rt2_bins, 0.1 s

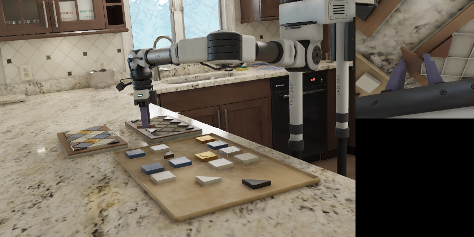R 698 -285 64, 0 0 -100, -55 -83 0, 34. Base. Camera 1201 925 348, -45 -87 -21, -88 48 -9

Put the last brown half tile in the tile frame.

0 123 109 128 129 127 106 190 128 128 128
